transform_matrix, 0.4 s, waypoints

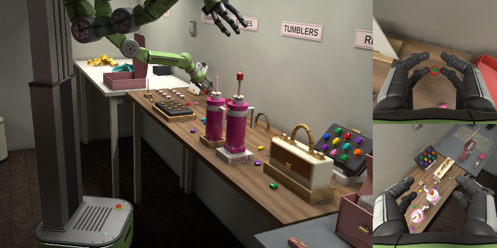R 716 -346 493, 66 -24 -71, -34 -94 0, 82, tips 19 -49 147, 18 49 147, -18 49 147, -18 -49 147. L 596 486 85, 52 51 -68, 70 -71 0, 21, tips 18 19 147, 18 -19 146, -18 -19 147, -18 20 147. Base. Camera 680 -1713 593, -9 94 -32, 99 10 3
right matrix: 0.666 -0.342 0.662 0.716 -0.243 -0.940 -0.242 -0.346 0.705 0.000 -0.709 0.493; gripper: 0.082; thumb: 0.019 -0.049 0.147; index: 0.018 0.049 0.147; middle: -0.018 0.049 0.147; ring: -0.018 -0.049 0.147
left matrix: 0.487 0.702 0.520 0.596 0.480 -0.713 0.512 0.486 0.730 0.000 -0.683 0.085; gripper: 0.021; thumb: 0.018 0.019 0.147; index: 0.018 -0.019 0.146; middle: -0.018 -0.019 0.147; ring: -0.018 0.020 0.147
base: 0.000 0.000 0.000

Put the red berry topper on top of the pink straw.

right matrix: 0.665 -0.342 0.663 0.716 -0.243 -0.940 -0.241 -0.347 0.706 -0.001 -0.708 0.493; thumb: 0.019 -0.050 0.147; ring: -0.018 -0.050 0.147
left matrix: 0.554 0.587 0.590 0.609 0.400 -0.809 0.430 0.390 0.730 -0.002 -0.683 0.127; index: 0.018 -0.019 0.147; ring: -0.018 0.018 0.146
